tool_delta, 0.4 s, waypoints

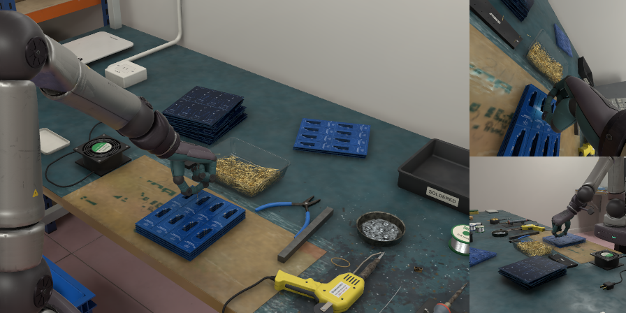R -77 782 1114, 18 96 -21, 75 1 66, 0, tips 17 40 107, 20 51 108, 6 45 62, -10 42 56, -22 42 51. Base. Camera 821, 0 53 85, 100 1 0

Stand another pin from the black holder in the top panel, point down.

R501500502t502515490i503485489m500499501r500499501l501499501 B500500500
